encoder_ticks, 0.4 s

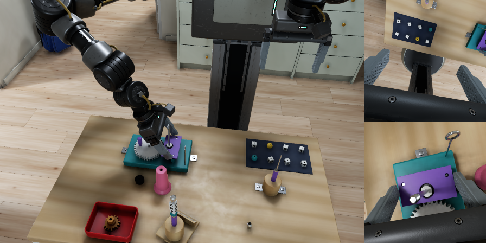R joints 91 48 -117 113 -39 4 -117, 462 -203 841, 1 50 -87, 100 -3 0, 89. L joints 151 3 -137 110 -31 45 -164, 450 84 1140, 0 0 -100, 0 -100 0, 110. Torso joints 714. Base. Camera 1091 -86 1554, -71 -9 -70, -12 99 0
3082,2597,722,3337,1605,2094,718,89,3770,2080,492,3303,1697,2565,180,110,714,0,0,2048

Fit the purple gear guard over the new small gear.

3072,2594,720,3329,1611,2091,710,83,3770,2080,492,3303,1697,2565,180,110,714,0,0,2048
